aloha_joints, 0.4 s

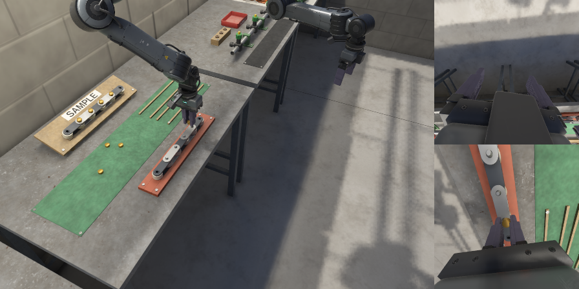R joints -3 71 -59 117 -36 -42 0, 163 -336 932, 0 0 -100, -96 -27 0, 18. L joints 17 -2 -7 84 0 -101 7, 526 186 1041, 0 0 -100, 0 -100 0, 94. Torso joints 685. Base. Camera 831 -975 1726, -45 54 -71, 76 65 2
[0.294, -0.036, -0.120, 1.463, 0.001, -1.759, 0.125, 1.00, -0.051, 1.231, -1.035, 2.034, -0.630, -0.738, -0.005, 0.19, 0.685, 0.000, 0.000, 0.000]

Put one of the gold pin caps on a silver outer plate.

[0.294, -0.036, -0.120, 1.463, 0.001, -1.759, 0.124, 1.00, -0.037, 1.190, -1.034, 2.007, -0.650, -0.751, -0.004, 0.00, 0.685, 0.000, 0.000, 0.000]
